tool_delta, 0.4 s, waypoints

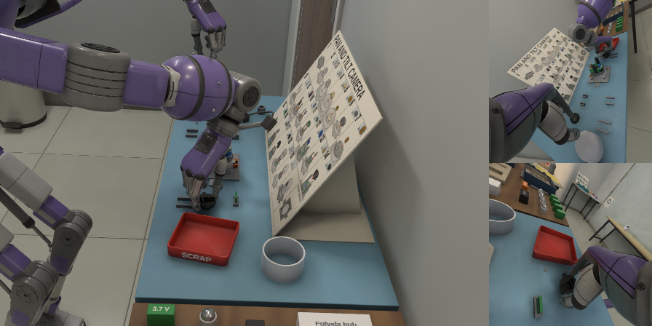R -42 615 793, 0 100 0, -62 0 -78, 22, tips 15 20 125, 15 71 125, 6 44 68, -10 40 60. L -70 480 1207, 0 100 1, -70 0 71, 14, tips 15 -26 124, 16 -68 126, 6 -43 74, -10 -40 66. Base. Camera 633, 3 55 83, 100 -6 0

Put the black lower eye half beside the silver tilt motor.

R499498474500500497485t501514498i501487497m500500497r500501496 L500500500500500500501t500500500i500500500m500500500r500500499
